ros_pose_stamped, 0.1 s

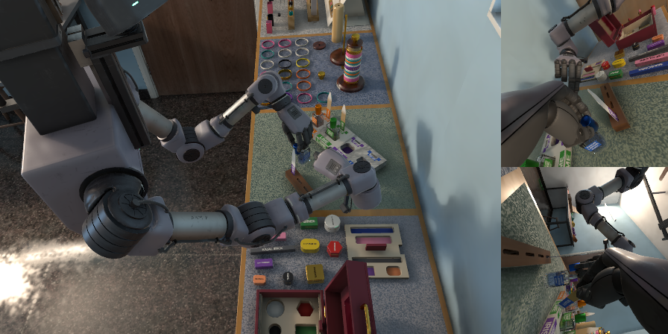R 584 51 113, 31 76 -58, -70 59 40, 0, tips 16 41 124, 21 52 126, 5 52 125, -12 43 56, -28 40 50. L 531 148 106, 6 -13 -99, -39 91 -15, 13, tips 15 -32 125, 22 -62 126, 5 -59 125, -11 -53 120, -30 -55 110. Base. Camera 216 -686 1083, 11 63 -77, 95 -30 -11
right_pose: {position: {x: 0.5843, y: 0.0509, z: 0.1128}, orientation: {x: -0.290, y: 0.839, z: 0.345, w: 0.304}}
right_gripper: {position: 0.0000}
right_thumb: {thumb_x: 0.0155, thumb_y: 0.0408, thumb_z: 0.1239}
right_index: {index_x: 0.0208, index_y: 0.0518, index_z: 0.1259}
right_middle: {middle_x: 0.0050, middle_y: 0.0523, middle_z: 0.1247}
right_ring: {ring_x: -0.0117, ring_y: 0.0425, ring_z: 0.0561}
right_little: {little_x: -0.0277, little_y: 0.0400, little_z: 0.0504}
left_pose: {position: {x: 0.5312, y: 0.1482, z: 0.1062}, orientation: {x: -0.198, y: 0.977, z: -0.071, w: 0.014}}
left_gripper: {position: 0.0133}
left_thumb: {thumb_x: 0.0148, thumb_y: -0.0318, thumb_z: 0.1245}
left_index: {index_x: 0.0217, index_y: -0.0615, index_z: 0.1260}
left_middle: {middle_x: 0.0050, middle_y: -0.0586, middle_z: 0.1247}
left_ring: {ring_x: -0.0113, ring_y: -0.0529, ring_z: 0.1204}
left_little: {little_x: -0.0297, little_y: -0.0550, little_z: 0.1096}
base: {forward: 0.0000, left: 0.0000, turn_left: 0.000}

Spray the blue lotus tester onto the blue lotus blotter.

right_pose: {position: {x: 0.5824, y: 0.0516, z: 0.1128}, orientation: {x: -0.290, y: 0.840, z: 0.345, w: 0.303}}
right_thumb: {thumb_x: 0.0181, thumb_y: 0.0547, thumb_z: 0.1189}
right_index: {index_x: 0.0198, index_y: 0.0432, index_z: 0.1226}
right_middle: {middle_x: 0.0050, middle_y: 0.0474, middle_z: 0.1224}
right_ring: {ring_x: -0.0115, ring_y: 0.0418, ring_z: 0.0558}
right_little: {little_x: -0.0273, little_y: 0.0393, little_z: 0.0509}
left_pose: {position: {x: 0.5285, y: 0.1496, z: 0.0997}, orientation: {x: -0.201, y: 0.977, z: -0.069, w: 0.005}}
left_gripper: {position: 0.0004}
left_thumb: {thumb_x: 0.0190, thumb_y: -0.0545, thumb_z: 0.1165}
left_index: {index_x: 0.0197, index_y: -0.0425, index_z: 0.1188}
left_middle: {middle_x: 0.0050, middle_y: -0.0553, middle_z: 0.1235}
left_ring: {ring_x: -0.0113, ring_y: -0.0548, ring_z: 0.1221}
left_little: {little_x: -0.0301, little_y: -0.0549, little_z: 0.1096}
base: {forward: -0.0001, left: 0.0001, turn_left: 0.000}
